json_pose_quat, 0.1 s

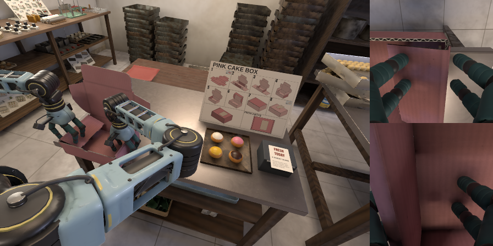R 461 -96 866, 0 2 -100, 3 100 2, 58, tips 19 -36 131, 19 38 131, -19 34 131, -19 -36 131. L 413 98 922, 0 -5 -100, 2 100 -5, 51, tips 19 33 131, 19 -34 131, -19 -35 131, -19 33 131. Base. Camera 44 -416 1447, 74 15 -66, 26 -96 8
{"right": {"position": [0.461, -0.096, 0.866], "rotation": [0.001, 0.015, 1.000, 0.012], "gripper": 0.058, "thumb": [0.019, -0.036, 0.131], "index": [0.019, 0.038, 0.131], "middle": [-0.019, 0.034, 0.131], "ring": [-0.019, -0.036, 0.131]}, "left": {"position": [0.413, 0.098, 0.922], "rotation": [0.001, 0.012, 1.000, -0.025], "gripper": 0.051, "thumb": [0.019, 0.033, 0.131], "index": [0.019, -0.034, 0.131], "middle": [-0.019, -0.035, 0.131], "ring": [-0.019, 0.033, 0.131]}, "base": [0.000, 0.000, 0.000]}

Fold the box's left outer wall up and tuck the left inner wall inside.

{"right": {"position": [0.460, -0.097, 0.860], "rotation": [-0.001, 0.015, 1.000, 0.003], "gripper": 0.054, "thumb": [0.019, -0.035, 0.132], "index": [0.019, 0.034, 0.131], "middle": [-0.019, 0.038, 0.132], "ring": [-0.019, -0.035, 0.131]}, "left": {"position": [0.413, 0.093, 0.913], "rotation": [0.000, 0.012, 1.000, -0.003], "gripper": 0.042, "thumb": [0.019, 0.028, 0.131], "index": [0.019, -0.029, 0.131], "middle": [-0.019, -0.030, 0.131], "ring": [-0.019, 0.028, 0.131]}}
